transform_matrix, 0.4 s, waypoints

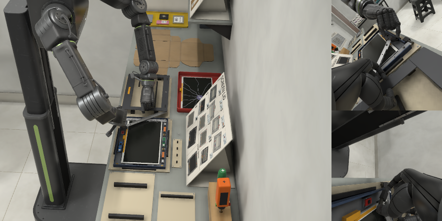R 275 -90 31, 37 34 -86, -64 77 3, 21, tips 11 16 104, 12 60 105, 6 38 53, -9 36 47, -18 35 43. L 364 34 17, 0 0 -100, 1 100 0, 13, tips 14 -22 90, 15 -56 92, 5 -38 53, -8 -36 47, -18 -35 43. Base. Camera 511 -1559 1340, -2 77 -64, 100 5 2
right matrix: -0.675 -0.638 0.370 0.275 -0.539 0.769 0.343 -0.090 -0.504 0.032 -0.863 0.031; gripper: 0.021; thumb: 0.011 0.016 0.104; index: 0.012 0.060 0.105; middle: 0.006 0.038 0.053; ring: -0.009 0.036 0.047; little: -0.018 0.035 0.043
left matrix: -1.000 0.011 0.000 0.364 0.011 1.000 -0.001 0.034 0.000 -0.001 -1.000 0.017; gripper: 0.013; thumb: 0.014 -0.022 0.090; index: 0.015 -0.056 0.092; middle: 0.005 -0.038 0.053; ring: -0.008 -0.036 0.047; little: -0.018 -0.035 0.043
base: 0.000 0.000 0.000

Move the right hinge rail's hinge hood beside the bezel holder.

right matrix: -0.675 -0.639 0.367 0.249 -0.540 0.768 0.344 -0.111 -0.502 0.034 -0.864 0.035; gripper: 0.000; thumb: 0.014 0.042 0.098; index: 0.016 0.036 0.098; little: -0.018 0.035 0.042
left matrix: -1.000 0.012 0.001 0.364 0.012 1.000 -0.001 0.034 -0.001 -0.001 -1.000 0.017; gripper: 0.000; thumb: 0.014 -0.028 0.088; index: 0.016 -0.047 0.088; middle: 0.005 -0.037 0.053; little: -0.018 -0.034 0.043
